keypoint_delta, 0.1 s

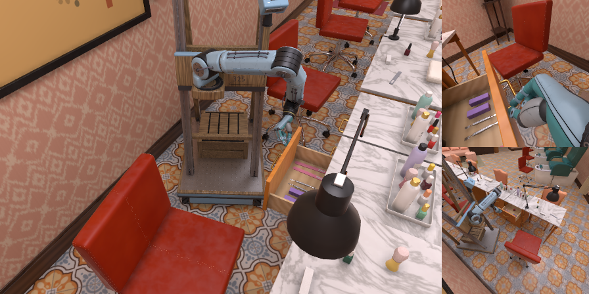R 309 1041 1114, 26 67 -70, -94 0 -35, 0, tips 14 42 123, 16 56 125, 6 43 75, -11 40 66, -22 39 59. Camera 1201, -1 69 72, 100 1 0

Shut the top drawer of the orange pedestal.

R556500468505500502496500499t502493502i500500499m500500500r501500500l500500500
